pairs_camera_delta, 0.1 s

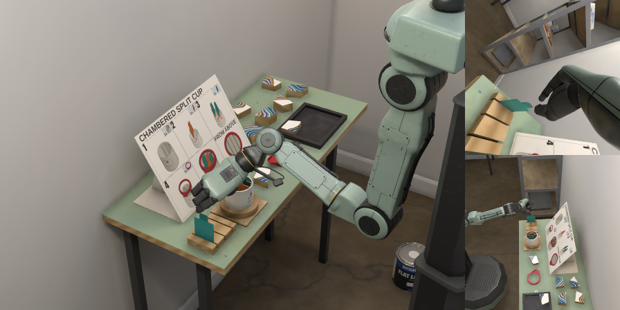R -79 142 1897, -50 53 68, -62 33 -71, 2, tips 20 41 149, 21 72 150, 8 52 89, -13 48 80. Camera 1390, -2 -80 -60

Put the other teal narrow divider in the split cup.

position x=-1 y=+7 z=+5 grip=-1 thumb thumb_x=+0 thumb_y=+0 thumb_z=+0 index index_x=+0 index_y=+0 index_z=+0 middle middle_x=+0 middle_y=+1 middle_z=-1 ring ring_x=+0 ring_y=+0 ring_z=+0
